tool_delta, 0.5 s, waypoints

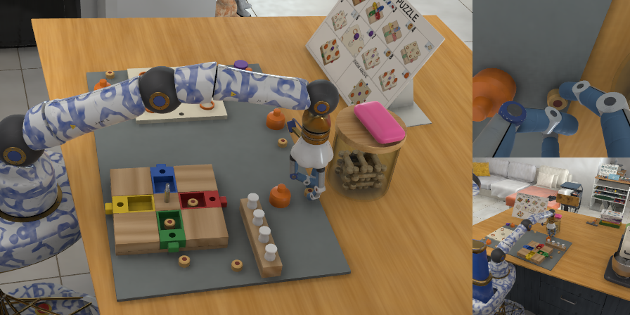R 259 1120 1246, 3 100 0, 100 -3 -5, 23, tips 0 19 120, 17 8 148, -18 9 148. Base. Camera 1152, 6 64 77, 100 -9 0

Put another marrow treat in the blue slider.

R491445442500501481497t500500501i497500499m503500499 B500500500
